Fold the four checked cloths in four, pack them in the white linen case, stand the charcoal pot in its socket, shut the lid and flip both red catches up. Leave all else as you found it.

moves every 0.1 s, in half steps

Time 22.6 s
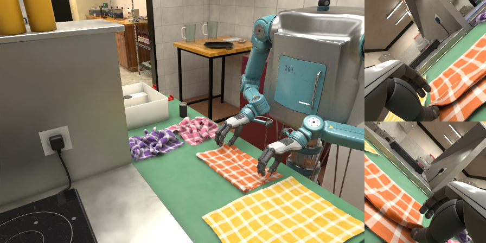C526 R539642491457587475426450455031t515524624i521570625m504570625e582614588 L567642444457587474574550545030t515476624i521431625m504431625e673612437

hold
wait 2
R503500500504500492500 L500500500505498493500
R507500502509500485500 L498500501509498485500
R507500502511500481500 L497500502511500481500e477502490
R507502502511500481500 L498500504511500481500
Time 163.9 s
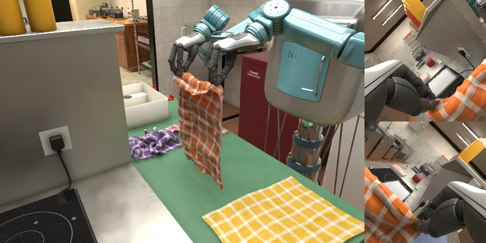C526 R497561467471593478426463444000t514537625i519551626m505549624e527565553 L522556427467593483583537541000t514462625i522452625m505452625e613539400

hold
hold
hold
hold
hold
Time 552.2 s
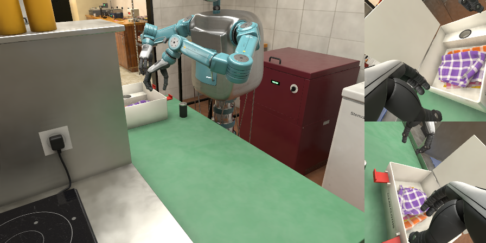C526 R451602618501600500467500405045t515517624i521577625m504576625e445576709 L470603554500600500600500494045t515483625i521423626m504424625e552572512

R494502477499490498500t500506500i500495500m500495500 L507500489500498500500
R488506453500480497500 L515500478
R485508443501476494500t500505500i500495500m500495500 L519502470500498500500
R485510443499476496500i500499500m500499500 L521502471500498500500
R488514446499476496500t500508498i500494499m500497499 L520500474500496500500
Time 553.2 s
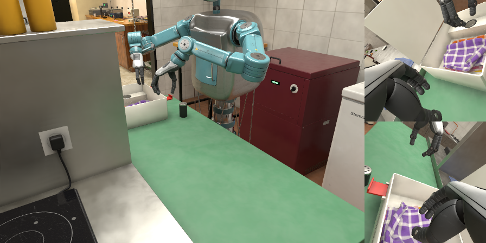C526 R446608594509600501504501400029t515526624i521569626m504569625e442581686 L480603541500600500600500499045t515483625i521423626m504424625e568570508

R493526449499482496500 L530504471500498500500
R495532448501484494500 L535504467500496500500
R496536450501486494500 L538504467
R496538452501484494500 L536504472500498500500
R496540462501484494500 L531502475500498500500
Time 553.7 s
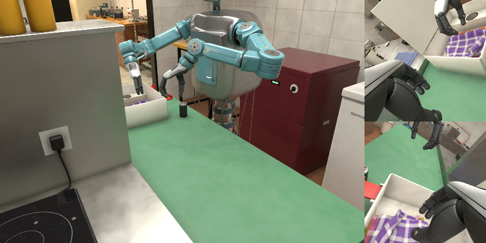C526 R445616581514599503520501402030t515524625i521570626m504570626e444583670 L489604533500600500600500501045t515483625i521423626m504424625e580567507

R497544474501486494500 L525502480
R497546487500492497500 L519502485499498498500
R499548496 L513500490
R500552500 L511500494
R500554500 L508500497
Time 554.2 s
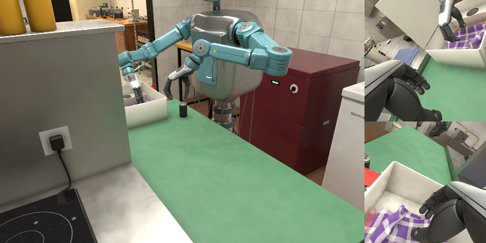C526 R444629577516599505526500404030t515524625i521570626m504570626e448587665 L494604529500600499600500502045t515483625i521423626m504424625e587565508

R499558498e509516498 L505500496
R499556498 L503500498
R498536501
R501514502 L502500499
hold
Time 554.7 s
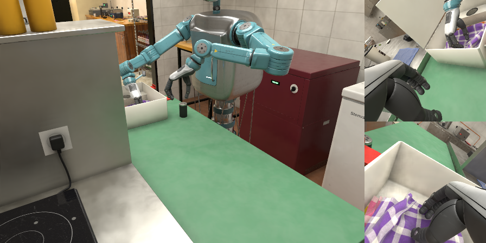C526 R444640577516599505526500403030t515524625i521570626m504570626e450590664 L495604529500600499600500502045t515483625i521423626m504424625e588564508

hold
hold
R501498502
R507498502
R510500503
R511500504
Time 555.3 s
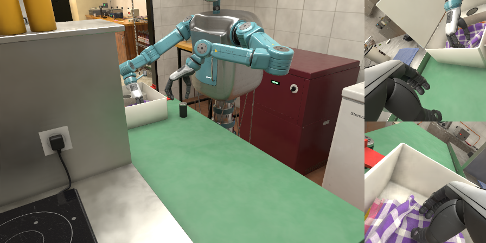C526 R446639577516599505526500403030t515524625i521570626m504570626e450591665 L495604529500600499600500502045t515483625i521423626m504424625e588564508

R511500504
R511500504
R512500503499498498500
R512500503
R511500504
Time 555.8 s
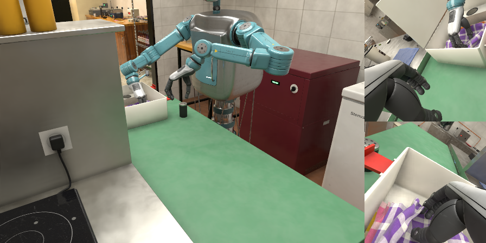C526 R449639578517599504527500404030t515524625i521570626m504570626e450592667 L495604529500600499600500502045t515483625i521423626m504424625e588564508

R511500504
R510500503
R510498503
R511498504
R511500504
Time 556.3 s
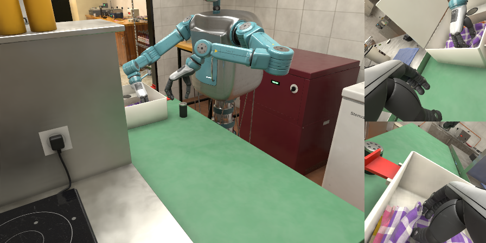C526 R452639579517599504527500404030t515524625i521570626m504570626e450593669 L495604529500600499600500502045t515483625i521423626m504424625e588564508

R511500504
R511500504
R512500503
R511500504
R511500504
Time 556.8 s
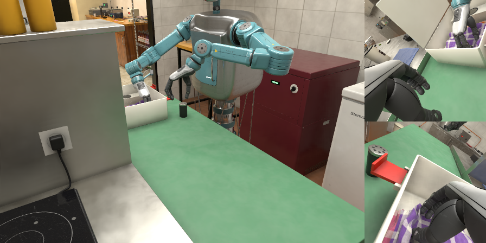C526 R455639580517598504527500404030t515524625i521570626m504570626e450593671 L495604529500600499600500502045t515483625i521423626m504424625e588564508

R511500504
R511500504
R511498504
R511498504
R511500504
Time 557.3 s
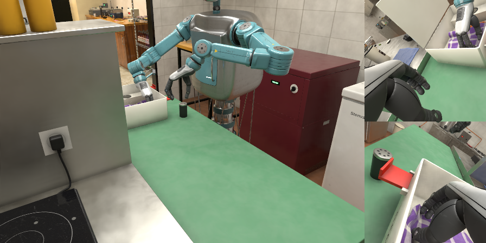C526 R458639581517599504527500404030t515524625i521570626m504570626e450594672 L495604529500600499600500502045t515483625i521423626m504424625e588564508

R511500504
R510500503
hold
hold
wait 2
R500504500
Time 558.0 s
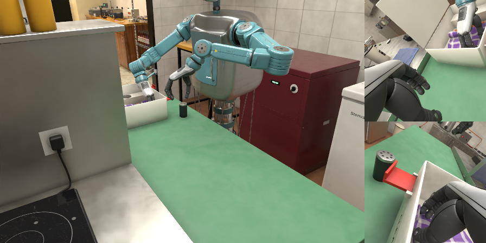C526 R459639582517598504527500404030t515524625i521570626m504570626e450595673 L495604529500600499600500502045t515483625i521423626m504424625e588564508

R500508500
R501512502
R500512500500502500500
R500512500
R502512499
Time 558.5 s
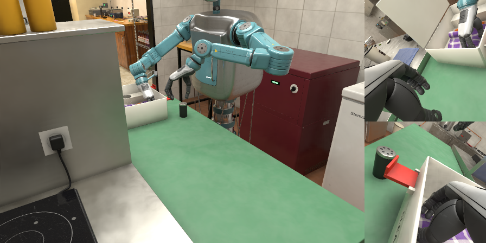C526 R459642582517598504526500403030t515525625i521570626m504570626e451596673 L495604529500600499600500502045t515483625i521423626m504424625e588564508

R501512502
R501514502
R500500500
hold
hold
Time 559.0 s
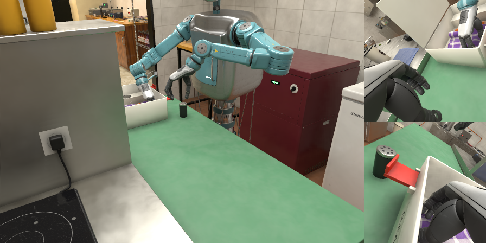C526 R459642582517599504526500403030t515525624i521570626m504570626e451596673 L495604529500600499600500502045t515483625i521423626m504424625e588564508

Rt499499500
hold
hold
R497472500t500497500i500502500m500502500
R495444497t500491500i500507500m500507500
R495428497t500485499i500512499m500513499
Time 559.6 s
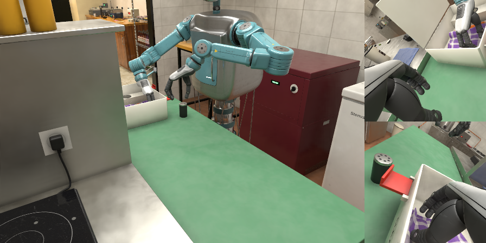C526 R459635581517598504526500403040t515519624i521574626m504574626e450594673 L495604529500600499600500502045t515483625i521423626m504424625e588564508

R497428500501502502500t500485500i500514500m500514500
R503422500501508504500t500491500i500510500m500510500
R507418499498514507500i500505500
R513424500497516510500
R517434502499516508500
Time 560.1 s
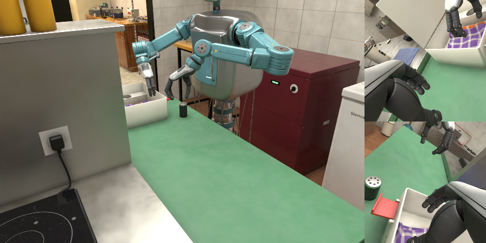C526 R460614581511599502516500401064t515507624i521586626m504586626e446586673 L495604529500600499600500502045t515483625i521423626m504424625e588564508

R521456501499516508500
R528476501499516508500
R543488499501516507500
R556490499499518506500
R568492500499518506500
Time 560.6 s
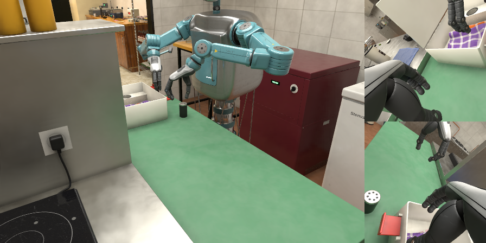C526 R471609581505600500500500400064t515507624i521586626m504586626e445585671 L495604529500600499600500502045t515483625i521423626m504424625e588564508

R578496499499518506500
R590496498502518506500e516504449
R590498498501516504500e520502441
R558498500500510503500
R521500501
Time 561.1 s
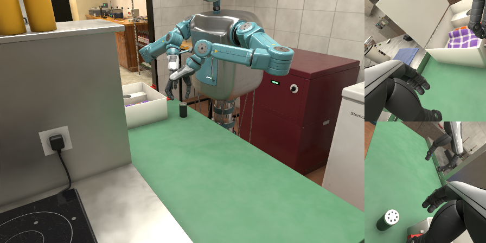C526 R489608581500600500488500401064t515507624i521586626m504586626e449586659 L495604529500600499600500502045t515483625i521423626m504424625e588564508

hold
hold
hold
R514514489500504500500
R528530481500508500500
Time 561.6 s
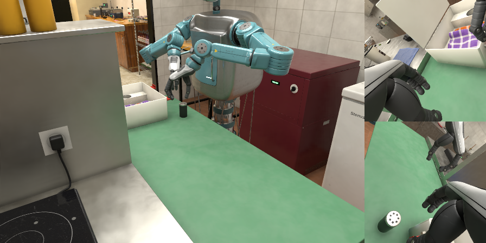C526 R491610580500600500486500401064t515507624i521586626m504586626e450587658 L495604529500600499600500502045t515483625i521423626m504424625e588564508

R533538477501510502500
R528538481501510502500
R522540485500510500500
R514542489500510500500
R509544493
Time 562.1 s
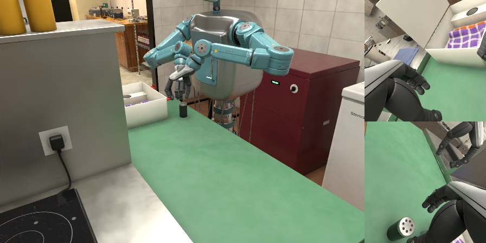C526 R497621576500600501477501403064t515507624i521586626m504586626e456593653 L495604529500600499600500502045t515483625i521423626m504424625e588564508

R508546494498502501500
R503548498
R502550499
R500550500
R500544500
